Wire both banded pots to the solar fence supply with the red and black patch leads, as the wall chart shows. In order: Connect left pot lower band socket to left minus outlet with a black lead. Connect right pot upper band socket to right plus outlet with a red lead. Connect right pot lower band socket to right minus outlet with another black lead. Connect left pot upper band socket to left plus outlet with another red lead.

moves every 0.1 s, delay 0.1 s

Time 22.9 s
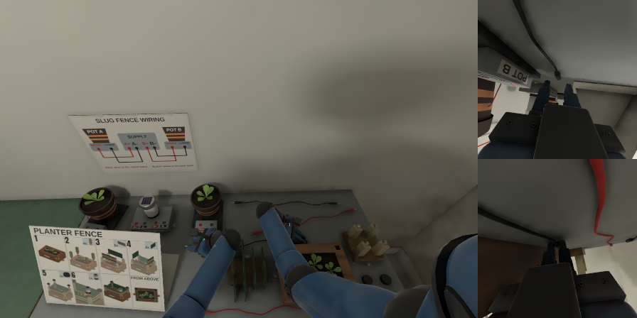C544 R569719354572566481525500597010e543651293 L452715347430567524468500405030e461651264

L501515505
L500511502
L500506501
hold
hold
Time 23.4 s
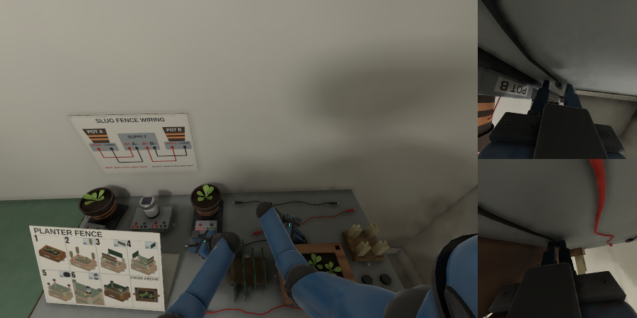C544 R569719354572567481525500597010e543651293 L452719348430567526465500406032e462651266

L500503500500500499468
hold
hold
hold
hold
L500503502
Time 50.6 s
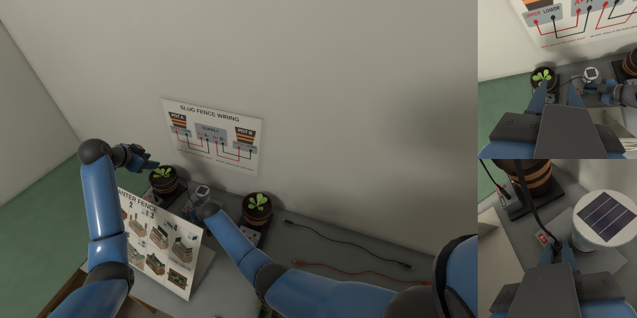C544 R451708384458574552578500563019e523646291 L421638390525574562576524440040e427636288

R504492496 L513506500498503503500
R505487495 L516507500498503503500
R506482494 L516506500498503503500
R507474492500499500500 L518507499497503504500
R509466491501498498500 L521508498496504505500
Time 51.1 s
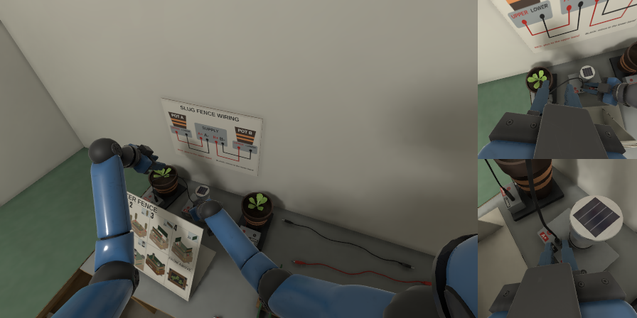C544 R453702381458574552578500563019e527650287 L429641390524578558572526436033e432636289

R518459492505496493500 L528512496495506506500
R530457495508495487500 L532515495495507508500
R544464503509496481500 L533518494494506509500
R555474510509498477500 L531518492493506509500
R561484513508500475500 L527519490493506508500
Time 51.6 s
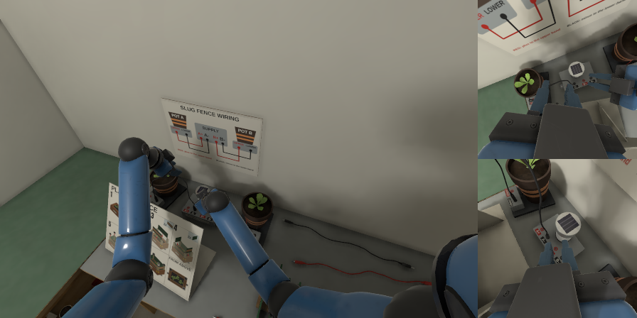C544 R469681380471576559570475567019e532653282 L444649388519586547561528426033e441637290

R563488513506501474506 L523519490494505508500
R563490511504502474500 L519520489493504508500
R565491508503503474500 L517520487493504508500
R566493505500504473500 L515520486493504509500
R566493501498504472500 L514521485493504510500
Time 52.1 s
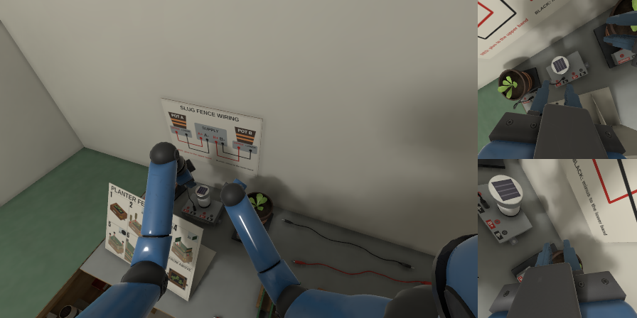C544 R504675385509575565552440562025e537654281 L456660381508594534549526417033e449638288

R566495495495504472500 L511522484493504511500
R564499489492504473500 L508523482492503511500
R555506483489502475500 L504521482493502512500
R543512480487501478500 L500519484494502511500
R531513481487501484500 L498515487495501509500
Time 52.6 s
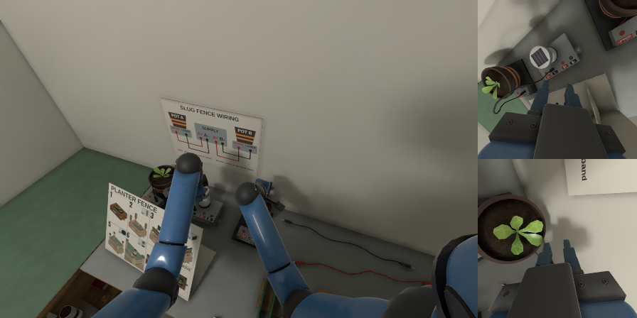C544 R536675380547570554523431569025e540655278 L460672372489597521539524411033e455641284

R519512485489500489500 L497510492496501507500
R509507491 L498505496
R503503497498500498500
hold
hold
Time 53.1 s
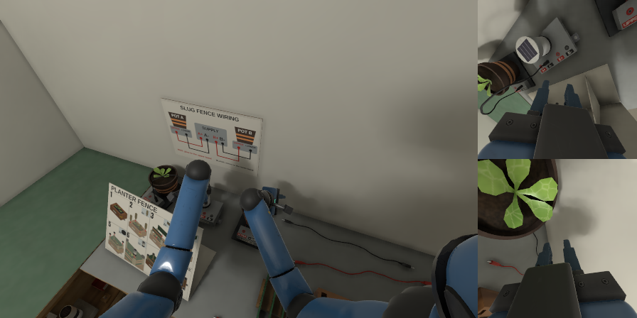C544 R544680375557569545513438578025e541656277 L459676369482597517536523409033e456641284

B500499499
B498493491
B494483477
B490473463
B487466454
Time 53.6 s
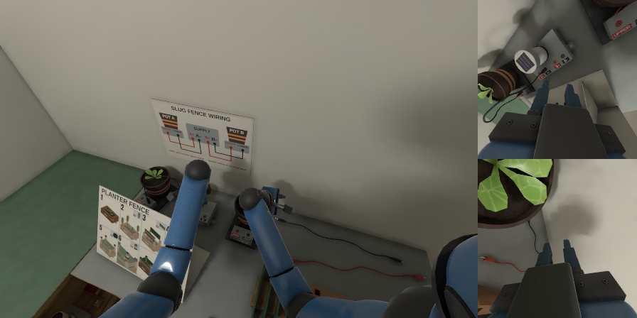C544 R545679375557568545513438578025e544656277 L461676369483597517536522409033e459641284

L508498499 B486465451
B488469456
B491477468
B496488483
B499493489
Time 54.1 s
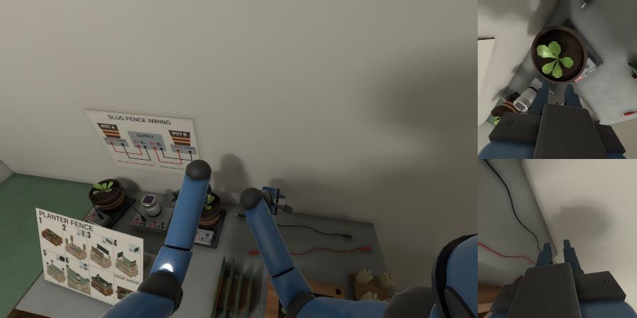C544 R542680375556570545514438578025e538656277 L458676370481597517536523409033e453641284

B499487481
B496474466
R508502501 B494464455
B494461451
B494463454
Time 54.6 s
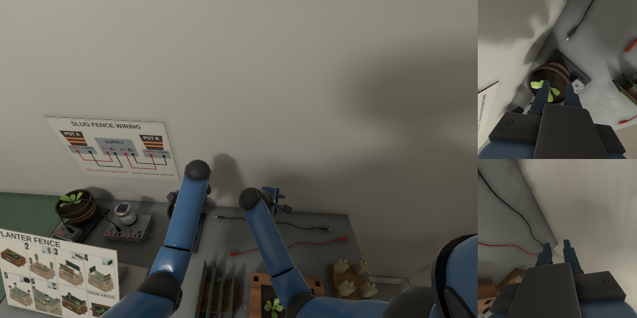C544 R543680375557569545513438578025e541656276 L459676369482597517536522409033e456641283

B495472465
B497486481
hold
hold
hold
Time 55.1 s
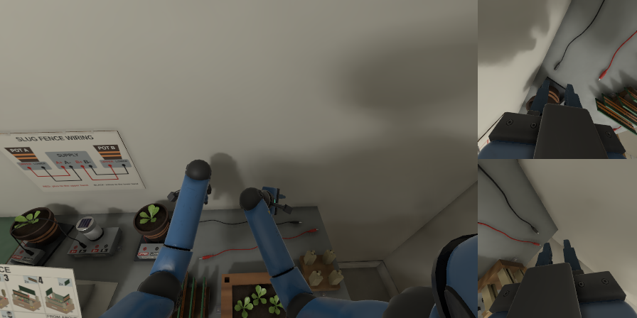C544 R544679375557569545513438577025e543656278 L460676370482597517536523410033e457641284

hold
hold
hold
hold
hold
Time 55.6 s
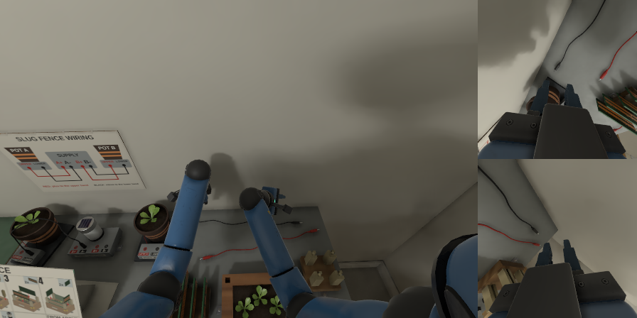C544 R543680375556569545514438578025e539656277 L459676369482597517536523409033e454641284

hold
hold
hold
hold
hold
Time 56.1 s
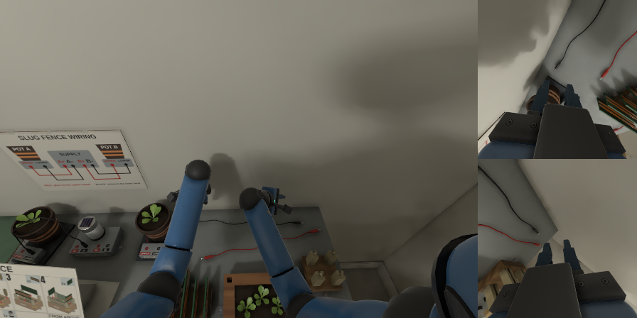C544 R543680375557569545514438578025e541656277 L459676369482597517536523409033e456641284

R500502499 L500502499
R498509499e500509500 L498510499e500509500
R498518500e500518500 L498518500e500518500
R500522501e500522500 L499523500e500522500
R501522501e500521500 L501522501e500521500
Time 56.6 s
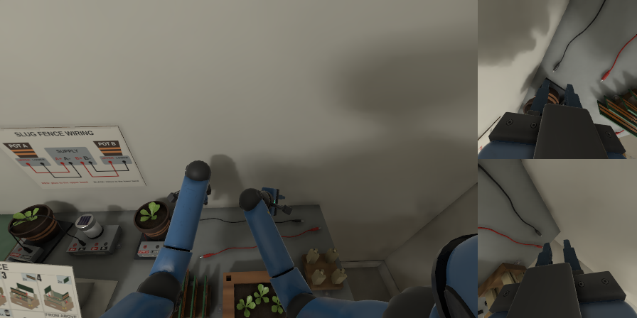C544 R544680375557569545513438578025e542656277 L459677370482597517536523409033e456641284

R501519500e500520500 L501518500e500520500
R500511499e500515501 L501510499e500515501
L500503499
hold
hold
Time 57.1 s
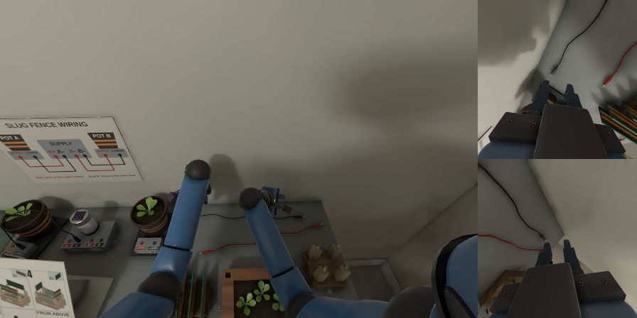C544 R543679375557569545514438577025e541656277 L459676369482597517536523409033e456641284

hold
hold
R511504499496498496500 L504508492497502504500
R522509498492497492500 L508517483494504509500
R533514496488495489500 L512524474491506514500
R541518494484493486500 L514528467489509519500
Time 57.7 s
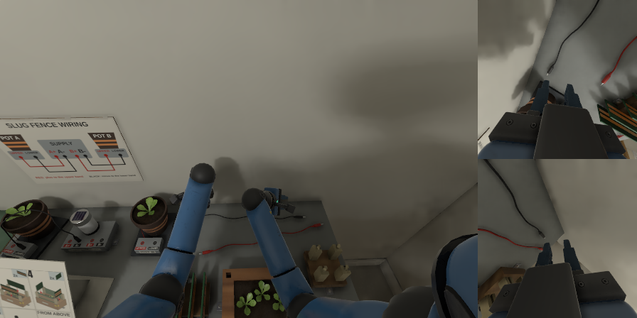C544 R550682375561568541506444583025e543656276 L462681364474596512530520407033e460642281

R548521490479492484500 L514529460488511523500
R551522487477491483500 L513527458487512525500
R547520485477492485500 L510521461489512524500
R541517485479493487500 L507515466491511521500
R531513487483494490500 L504510473493509517500
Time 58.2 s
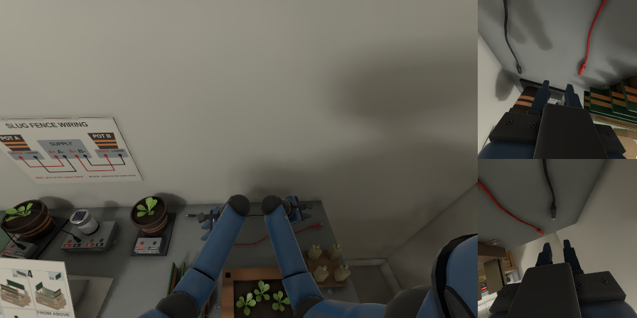C544 R575693369574562525481483597025e547657275 L468695344437578502504506400033e468646271

R522510489488496493500 L502506481496506513500
R511505494493498497500 L501502491498503507500
L501501497
hold
hold
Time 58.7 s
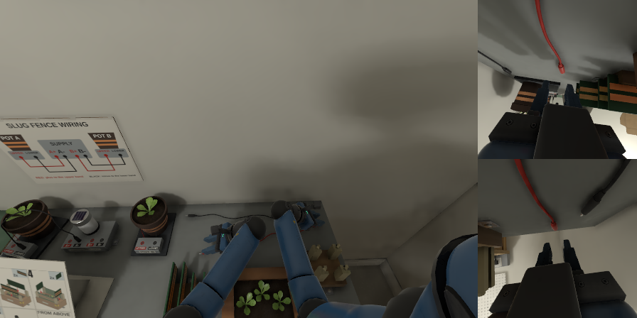C544 R584697365578559520475500597025e548657274 L469697337426567503495500400033e470647268

hold
hold
hold
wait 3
R500509499 L499509499
R499517499 L498517499
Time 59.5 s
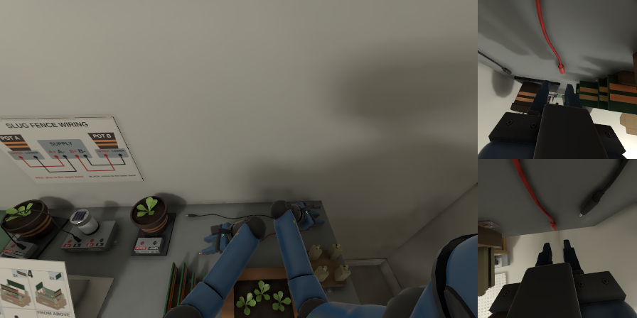C544 R583699365578559520475500597025e548657274 L469699337426567503495500400033e470647268

R499519499500501500500 L499519499
R500517500 L500516500
R500513500500500500500 L500512500
R500509500 L500508500
L500505500
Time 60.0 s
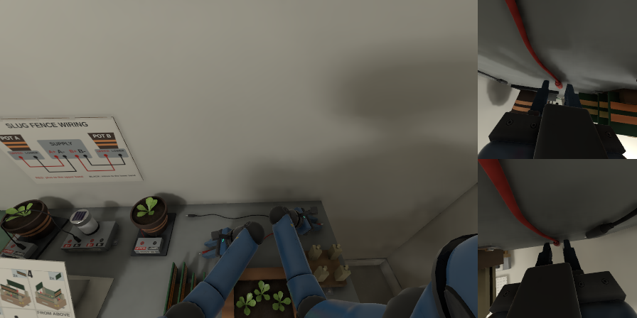C544 R583707365579559519476500597025e548656276 L469707337426567503496500400033e471646270

R500502499
hold
R500502499499500500475 L500502499500499500467
hold
R500502499500500501500 L500502500500500499500
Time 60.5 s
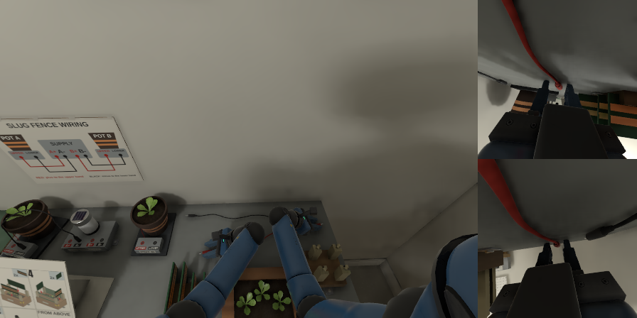C544 R583707365579558520476500597024e548656276 L469707337425566503496500400033e472646271

hold
hold
hold
hold
hold
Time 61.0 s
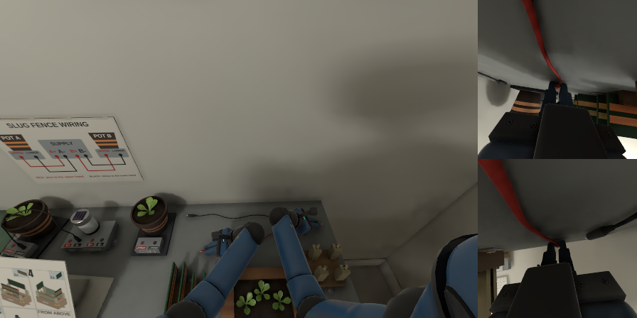C544 R583707365579559520476500597010e548657276 L469707337426567503496500400010e471646271

R501495500 L499495501
R500486500 L499486501
R497476501500500501500 L499475501501499500500
R490472501501500502500 L495468502503497499500
R471477504504499507500 L481468506510491498500
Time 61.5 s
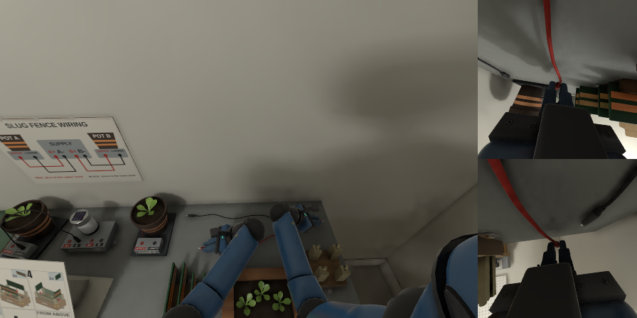C544 R581698365577560520475499597010e548657274 L468697337427568503498503400010e469647268

R451487508507499512500 L465473509516484497500
R439495509508499515500 L455480507518480498500
R435500508508499517500 L451487503518478499500
R434503504507499517500 L451491499518477500500
R435504501506499517500 L451492494518476500500
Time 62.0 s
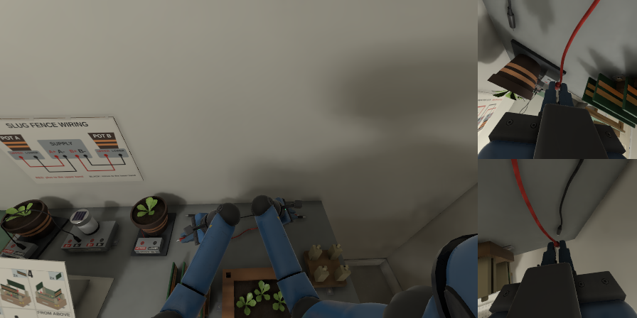C544 R550695368558575531477479595010e544656275 L445687340429570499534533412010e459651265

R435505498505499517500 L453492491517477501500
R434504495504500517500 L455493490516477501500
R434504491502500517500 L456494489516477501500
R435503489501500517500 L456496489516478502500
R436502487501501517500 L458496489517479502500
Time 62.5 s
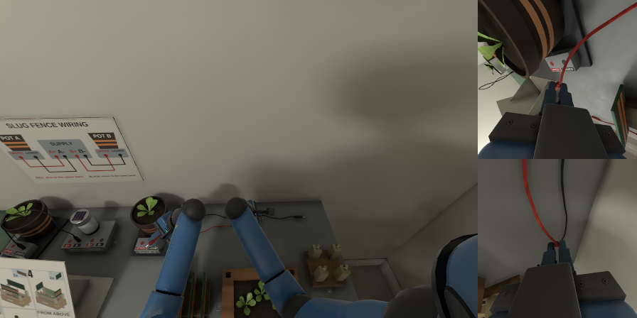C544 R514697365533587536485467593010e537655276 L420684334430571490565557449010e450653262

R436502484500501516500 L459496489517479502500
R437501481499502516500 L461497490517480502500
R437499479498502516500 L462498492517481502500
R437498478498502517500 L463500493518482502500
R437497478497503517500 L463502496519483501500
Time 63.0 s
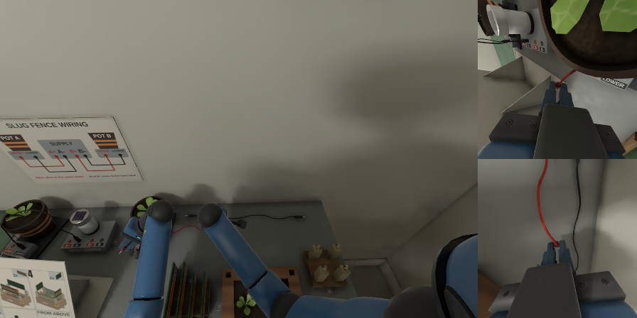C544 R480697354507594534498466594010e530654277 L398683329432573488573568498010e444655258

R438495478497504517500 L465503499519485501500
R438492479497504517500 L466502502520486500500
R438489480497505518500 L467502506522487500500
R438486482497506519500 L469502509523487499500
R437484484497508520500 L470503512524488498500
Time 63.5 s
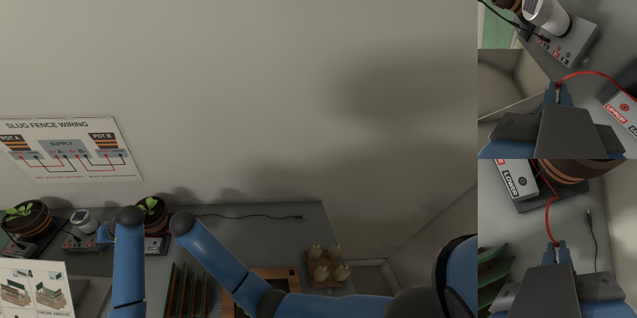C544 R446692343480593530517473595010e521651278 L379684331435576499568559544010e439655256

R437484485496509520500 L471502514526489497500
R441487488495511519500 L473503516527489496500
R447491492495512518500 L475503517528488494500
R457497498495513516500 L479503516527489493500
R468502503495513514500 L484504513524490493500
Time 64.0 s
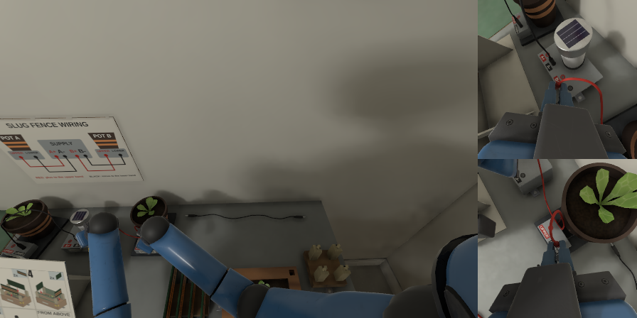C544 R417687338456585530542490590010e510646279 L365686339439576523557522579010e434655255

R479503506496511511500 L489504510519492494500
R487502506497508507500 L493502507513495495500
R494502503499505504500 L496501503507498497500
R498500501
hold
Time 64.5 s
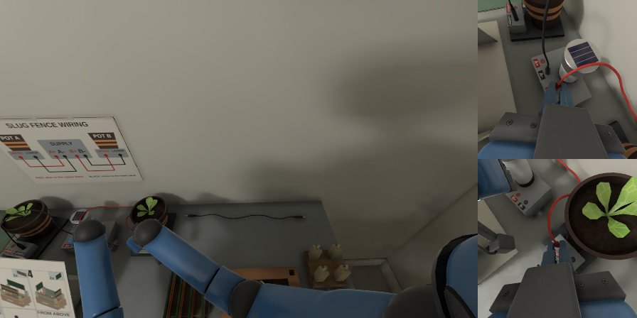C544 R410688340451581532554500584010e508644280 L360688342442574534551500586010e433655253

hold
R500500500
hold
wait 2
R500504500 L501504500
R500509501 L501508500
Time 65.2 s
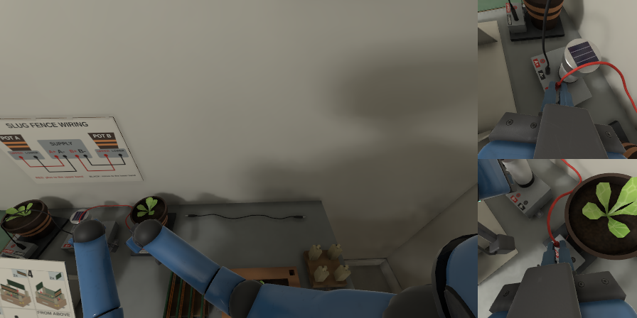C544 R410688340451581532554500584010e508644280 L361688343442574534551500586010e433655253

R500509501 L500508500
R500506500 L500506500
R501507500 L500507500
R501508500 L500508499
R500506500 L500506499
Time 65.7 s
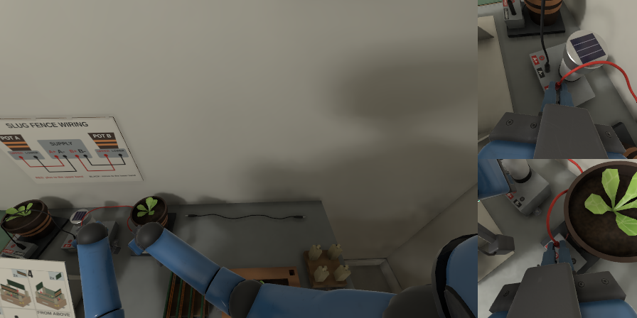C544 R410693340450581532554500584010e508644280 L360692343442574534551500586010e433655253

R500505500 L501505500
hold
hold
hold
R500508500 L500508500
R500513500 L500513500
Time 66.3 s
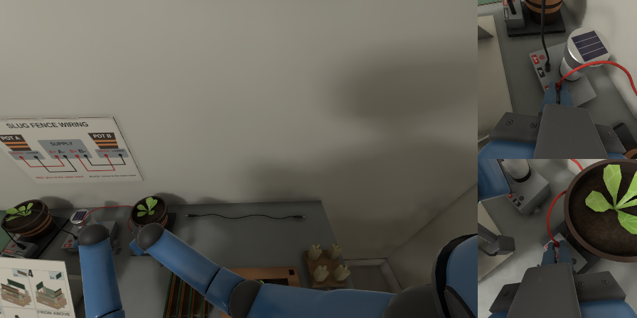C544 R409693340450580533554500584010e507644281 L360693343442574534551500586010e433655253

R500514500 L500514500
R501516499 L501517500
R501516500 L500517500
R500513500 L499514501
hold
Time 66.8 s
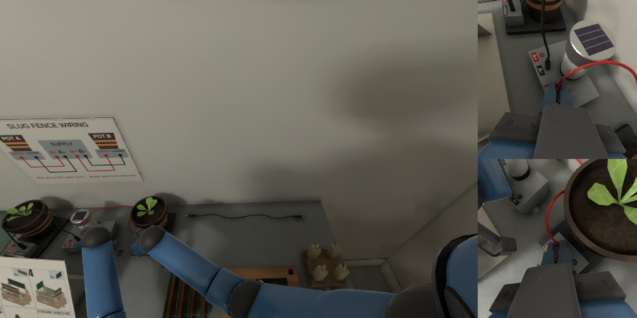C544 R409696341449579534554500584010e507644282 L360696344441572535551500586011e433655254

hold
hold
hold
hold
hold
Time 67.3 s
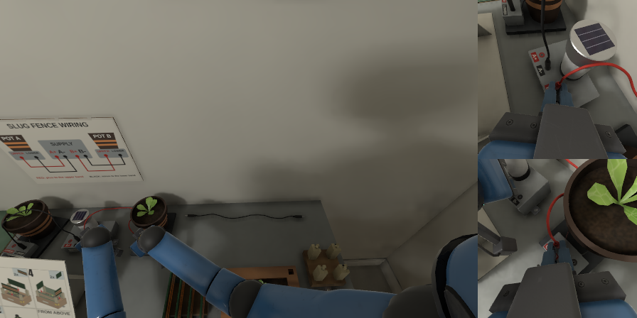C544 R408696341449579534554500584010e506644282 L360696344441572535551500586010e432655254

L500511500
R500507500 L500507500
R501503500497500497510 L500502500498500497510
R501502500498500498509 L500501500498500498509
hold
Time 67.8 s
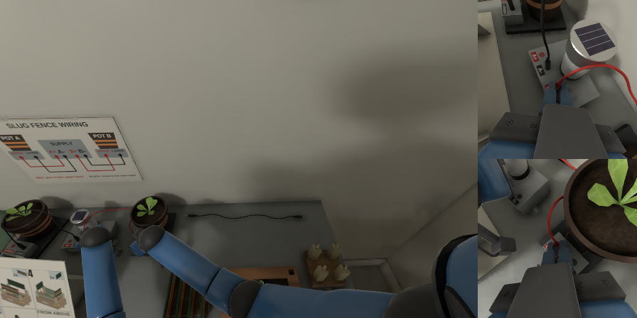C544 R410696340450580532554500584010e508644280 L361696342442574534551500586010e434655252

hold
R500498499 L501498500
R502494498 L503494498
R505488496 L506489497
R507480495 L508481495
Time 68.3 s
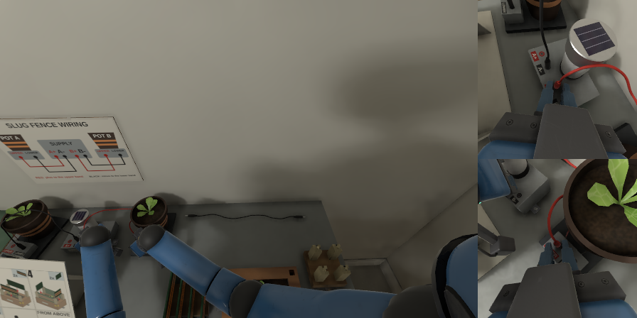C544 R411694340451581532554500584019e509645280 L362694342442574534551500586019e434656252

R509472494 L510472495
R512463494501498498500 L515462501499504502500
R516459496502497496500 L521456510497509504500
R525466508504497493500 L527456521494515507500
R534477522506497489500 L533460531492520509500
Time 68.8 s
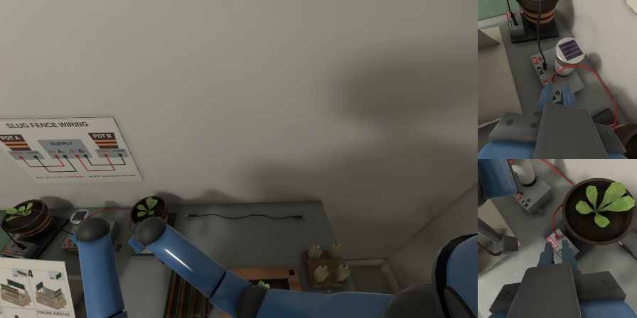C544 R417676338453582533552496585019e512647279 L370676344442573537559505581019e436656254

R543490533507499486500 L537469536490523511500
R549500539507500483500 L540476537488524511500
R552510539506501481500 L542483535487524511500
R553515536504501481500 L541488531488523511500
R555518532502501481500 L540493527488522510500
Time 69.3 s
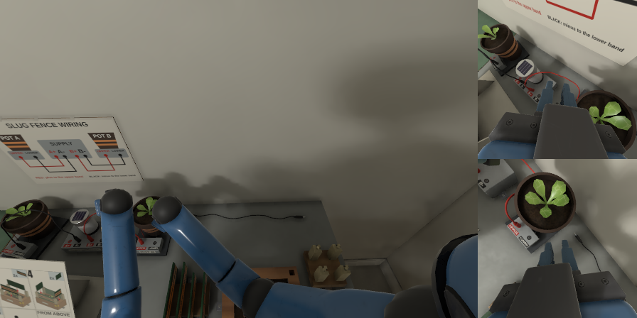C544 R442675355477588542546472584019e516647284 L391661362446570546583534545019e439652265

R556520529501501481500 L541497524487521510500
R556521526500501480500 L541500521487521511500
R558522523499501480504 L540503519487521511511
R559521520498501480500 L539507516486521511500
R561520517496501480506 L539510514484521511517
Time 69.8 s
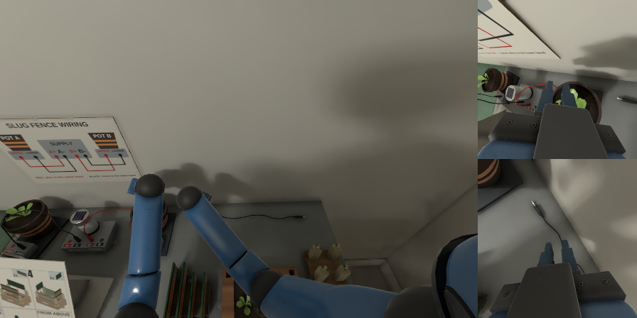C544 R473686370510590542534457584020e521647288 L413661375451572549582557499019e445649273

R561519514495500480500 L538514510483521512500
R561518511494500480500 L536518507483521513500
R561515508492500480500 L532522503481521514500
R560513506492500481500 L527524500481521514500
R558511503491500482500 L523525499481520514500
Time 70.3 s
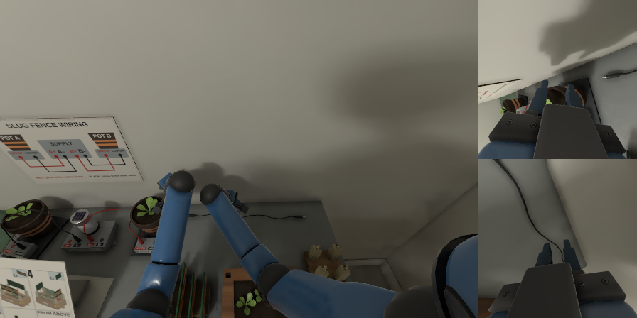C544 R506696377543585531517458589025e526647293 L433671379451576543556565448036e452646277

R556508500490500482500 L519525498481520515500
R553505500490499483500 L516523498481520516500
R551504499490499484500 L514522498481520516500
R549502497489500485500 L513521498481520515500
R547500496489500486500 L512520498482520515500
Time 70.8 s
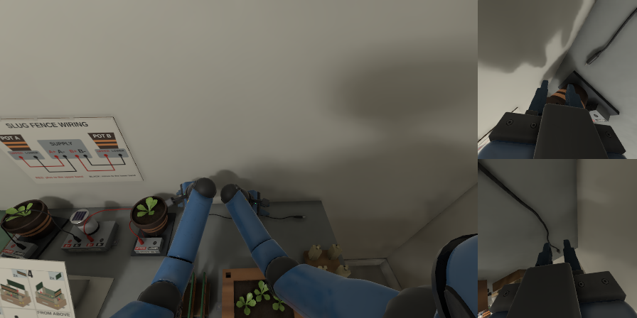C544 R536700377568572517505472596025e531646296 L442684378444575535511549413036e458643280

R545498497489499487500 L510519497482520515500
R543496496488499487500 L509519496482520515500
R539494496489500488500 L509516497483519514500
R534495496490500490500 L508514497485516513500
R526496497492500492500 L506511497488513510500
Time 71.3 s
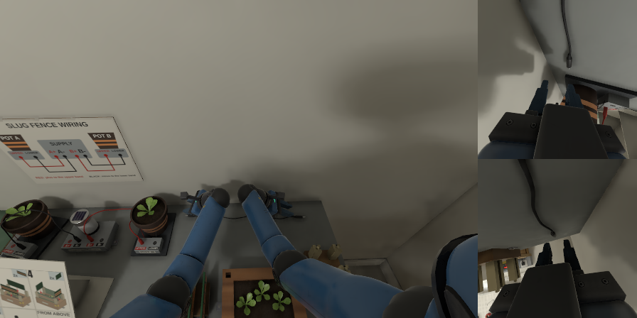C544 R560698376583556504500493600025e536645300 L447694377436569533468514406036e462640283

R517496497495500494500 L504508498491509507500
R509497498497500497500 L502503499495505504500
hold
L500500499
hold
